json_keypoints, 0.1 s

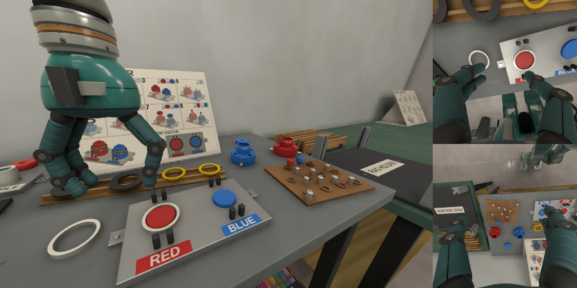R 261 -356 306, 1 -2 -100, 1 100 -2, 126, tips 0 -75 146, 12 74 147, -12 74 147. L 403 21 95, 1 2 -100, -29 -96 -2, 66, tips 0 43 145, 12 -41 146, -12 -41 146. Base. Head -23 20. Camera 193 -37 208, 86 -37 -34, -40 -92 0
{"right": {"points": [260.3, -353.7, 425.6, 260.4, -428.6, 306.7, 261.8, -282.5, 304.5], "thumb": [0.0, -74.9, 145.6], "index": [11.5, 73.6, 146.7], "middle": [-11.5, 73.6, 146.7]}, "left": {"points": [402.4, 18.5, 214.9, 390.8, -20.4, 94.0, 415.5, 62.3, 95.9], "thumb": [0.0, 42.6, 145.3], "index": [11.5, -40.9, 146.2], "middle": [-11.5, -40.9, 146.3]}, "base": [0.0, 0.0, 0.000], "head": [-0.408, 0.350]}

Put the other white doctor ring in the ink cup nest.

{"right": {"points": [260.3, -353.2, 425.9, 260.4, -428.2, 307.1, 261.8, -282.1, 304.7]}, "left": {"points": [410.4, 63.2, 209.9, 410.4, 22.4, 89.0, 410.6, 109.1, 90.9], "thumb": [0.0, 42.7, 145.4], "index": [11.5, -41.1, 146.1], "middle": [-11.5, -41.3, 146.4]}, "base": [0.0, 0.2, 0.000], "head": [-0.406, 0.350]}
